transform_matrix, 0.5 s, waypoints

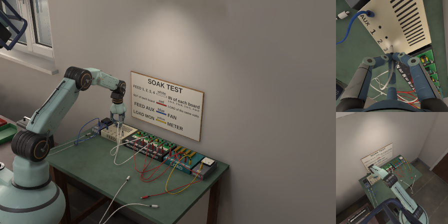R 600 82 108, 1 1 -100, 50 -87 0, 1, tips 0 -8 146, 9 5 148, -7 4 146. Base. Camera -757 -1201 1131, 74 51 -45, 58 -81 3
matrix: 0.867 0.498 0.010 0.600 0.498 -0.867 0.006 0.082 0.012 0.000 -1.000 0.108; gripper: 0.001; thumb: 0.000 -0.008 0.146; index: 0.009 0.005 0.148; middle: -0.007 0.004 0.146
base: 0.000 0.000 0.000

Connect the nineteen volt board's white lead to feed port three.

matrix: 0.867 0.498 0.012 0.601 0.498 -0.867 0.006 0.080 0.013 0.001 -1.000 0.102; gripper: 0.000; thumb: 0.000 0.001 0.142; index: -0.001 -0.001 0.143; middle: -0.005 0.003 0.145
